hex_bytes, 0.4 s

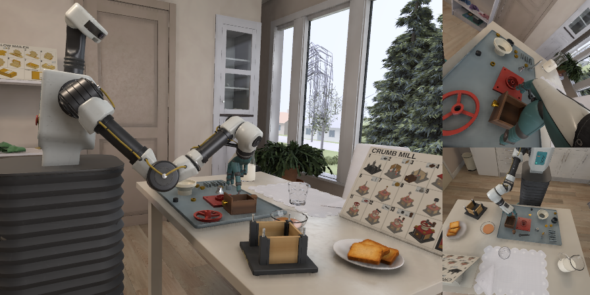R 57 280 1131, 0 100 1, -24 -1 97, 96, tips 15 -12 123, 23 106 124, 6 106 125, -10 40 66, -21 39 60. Base. Camera 1143, 0 12 99, 100 -3 0

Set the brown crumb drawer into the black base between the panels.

7FB88D8BF8187FA716000800800800800800800800800800800800800800800800800800800
